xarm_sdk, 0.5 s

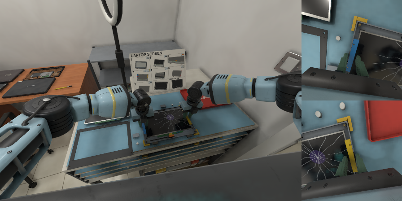R 492 -294 27, 0 0 -100, 9 -100 0, 25. L 470 -20 27, 0 0 -100, 9 -100 0, 25. Base. Head -8 45. Camera 100 -11 589, 70 -10 -71, -14 -99 0
right.set_servo_cartesian([491.9, -293.8, 27.3, -179.9, 0.0, 5.1])
right.set_gripper_position(192)
left.set_servo_cartesian([470.4, -20.3, 27.4, -179.8, -0.1, 4.9])
left.set_gripper_position(191)
base.move(0.0, 0.0, 0.0)
head.move(-8.0, 44.9)

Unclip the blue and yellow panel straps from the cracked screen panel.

right.set_servo_cartesian([491.8, -293.8, 23.6, -180.0, 0.0, 5.1])
right.set_gripper_position(0)
left.set_servo_cartesian([470.4, -20.2, 25.5, -179.7, -0.2, 4.9])
left.set_gripper_position(0)
base.move(0.2, 0.1, 0.0)
head.move(-8.2, 45.0)
